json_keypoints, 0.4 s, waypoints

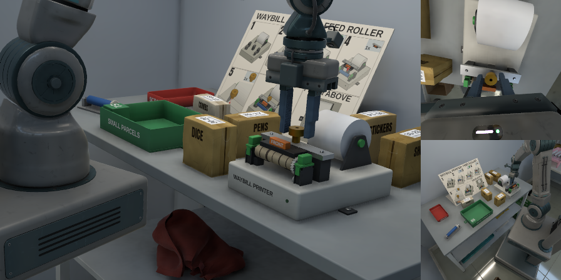R 362 -287 123, 0 0 -100, -3 -100 0, 36. Base. Camera -580 -784 399, 78 56 -28, 59 -80 5
{"arm": {"points": [362.1, -287.2, 243.3, 363.0, -258.9, 123.3, 361.4, -315.0, 123.2]}, "base": [0.0, 0.0, 0.000]}

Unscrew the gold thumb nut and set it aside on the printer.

{"arm": {"points": [362.1, -286.7, 242.7, 362.5, -276.5, 122.7, 361.9, -296.6, 122.7]}, "base": [0.6, 0.0, -0.001]}
